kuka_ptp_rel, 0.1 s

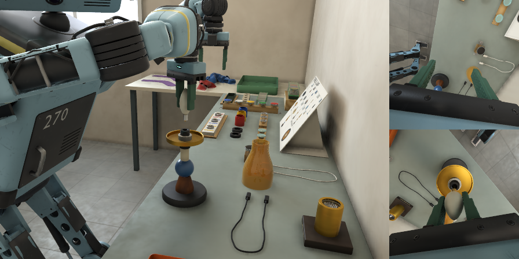R joints 129 -5 -85 82 104 -96 -150, 417 107 296, 0 -1 -100, -85 53 -1, 33. L joints 158 71 -111 102 108 -107 125, 426 431 361, 1 0 -100, 100 8 1, 74. Torso joints 430. Base. Camera 656 -735 529, -23 91 -33, 97 25 2

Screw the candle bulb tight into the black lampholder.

R: GRIP(27.5)
